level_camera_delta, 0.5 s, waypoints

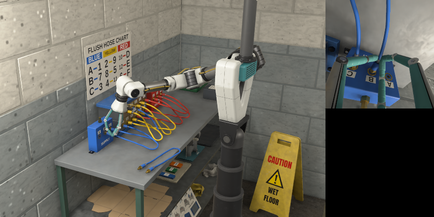R -263 940 1928, -27 96 1, -50 -13 -85, 4, tips 0 -11 198, 6 5 198, 1 7 194. Base. Camera 1027, 0 38 93, 100 -1 0

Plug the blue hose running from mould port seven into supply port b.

R484495508500500501553t500538481i458474472m531475479 B500500500
